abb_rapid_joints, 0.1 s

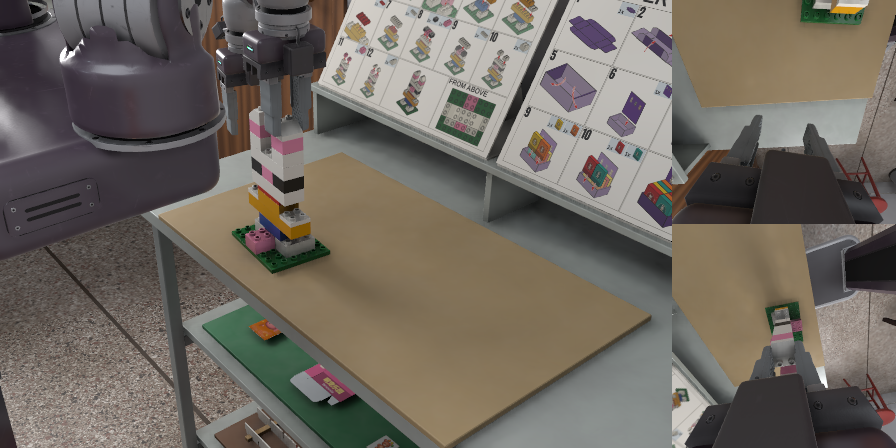R joints -36 14 52 85 1 29 131, 351 27 215, -1 1 -100, -99 10 1, 30. L joints 10 38 45 77 0 21 -114, 442 257 115, 0 0 -100, -97 25 0, 60. Torso joints 829. Base. Camera -222 -811 639, 53 68 -50, 79 -62 -1
T_ROB_R: MoveAbsJ [-36.2,14.4,51.7,84.8,1.3,29.1,131.1], vmax, fine, tool0;
T_ROB_R: g_MoveTo 30.5;
T_ROB_L: MoveAbsJ [10.0,38.3,44.7,76.6,-0.1,20.6,-114.3], vmax, fine, tool0;
T_ROB_L: g_MoveTo 59.9;
Set_torso [828.7];
Set_base [0.0,0.0,0.0];

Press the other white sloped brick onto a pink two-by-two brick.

T_ROB_R: MoveAbsJ [-36.5,14.6,51.8,84.8,0.7,28.7,131.7], vmax, fine, tool0;
T_ROB_R: g_MoveTo 20.6;
T_ROB_L: MoveAbsJ [10.1,38.2,44.7,76.7,-0.1,20.5,-114.3], vmax, fine, tool0;
Set_base [-0.1,0.1,0.0];
